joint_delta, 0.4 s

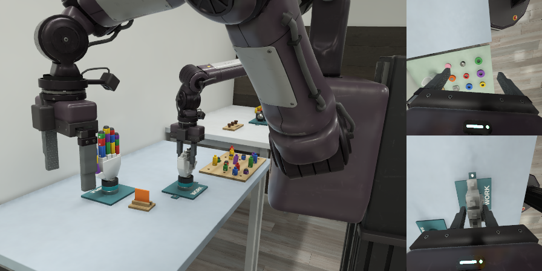R joints 130 55 -129 113 -76 18 61, 442 -278 116, 0 0 -100, -99 15 0, 38. L joints 160 43 -147 105 -81 43 -163, 443 310 271, 0 0 -100, -91 41 0, 110. Torso joints 626. Base. Camera 98 725 466, 27 -93 -24, -96 -29 5

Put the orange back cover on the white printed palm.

R544480503493478546502522 L500500500499500501499500 B500500500
